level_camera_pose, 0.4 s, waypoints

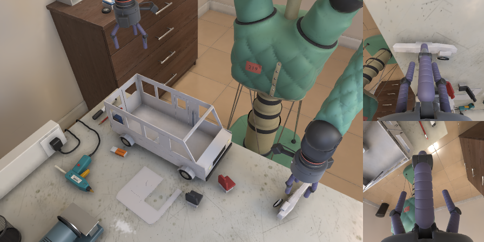R -197 596 927, 0 100 0, -83 0 56, 102. L 310 796 450, 0 100 0, -26 0 -97, 47. Camera 874, -3 74 67, 100 4 0
R451649482500600500417500556102 L578699363500600500474500403047

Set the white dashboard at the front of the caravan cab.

L577707362500600500474500403047
